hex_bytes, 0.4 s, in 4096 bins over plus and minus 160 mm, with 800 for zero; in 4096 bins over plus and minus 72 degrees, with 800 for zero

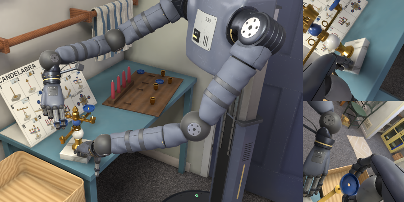R -310 659 997, 0 100 0, 24 0 -97, 45, tips 16 16 125, 24 75 125, 7 75 125, -10 42 56, -22 42 51. L -214 850 1001, -18 98 9, 51 17 -84, 96, tips 15 12 123, 21 -106 124, 4 -106 125, -13 -107 122, -28 -104 102. Base. Camera 882, 1 49 87, 100 -3 0

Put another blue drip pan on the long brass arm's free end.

7F97F5906800800800B01800800800800800800800800800800800800800800800800800800800800800000800800800800800800800800800800800800800800800800800800
